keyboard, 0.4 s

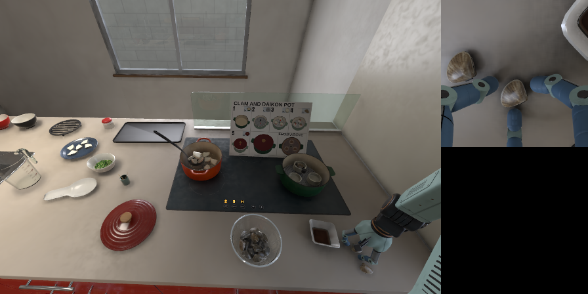R 493 707 252, 0 100 0, 4 0 100, 42, tips 0 -29 146, 25 14 146, -25 14 146. Base. Camera 719, 0 66 75, 100 0 0

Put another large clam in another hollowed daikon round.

> x28 thumb 0 12 0 index -10 -6 0 middle 9 -6 0
